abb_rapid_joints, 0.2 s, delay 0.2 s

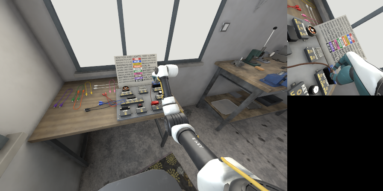R joints 55 10 70 17 -72 -35, 714 -290 152, 30 -21 -93, 87 46 17, 1, tips 16 36 124, 16 57 126, 6 45 62, -10 43 56, -22 42 51. Torso joints 306. Base. Camera 99 -10 594, 72 -20 -67, -25 -97 2
MoveAbsJ [54.8,9.5,69.8,16.9,-71.7,-35.3], vmax, fine, tool0;
g_MoveTo 0.6;
Set_thumb [15.7,35.5,124.5];
Set_index [15.8,57.2,126.1];
Set_middle [6.4,45.1,62.5];
Set_ring [-9.9,43.4,55.6];
Set_little [-21.9,42.3,50.6];
Set_torso [306.0];
Set_base [0.0,0.0,0.0];

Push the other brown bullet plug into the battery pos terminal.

MoveAbsJ [57.5,11.6,66.5,12.4,-69.8,-3.3], vmax, fine, tool0;
g_MoveTo 0.0;
Set_thumb [17.8,49.3,120.2];
Set_index [17.9,42.8,121.1];
Set_middle [6.4,45.1,62.4];
Set_ring [-10.1,43.7,55.4];
Set_little [-21.5,42.3,50.5];
Set_base [0.2,0.0,0.0];
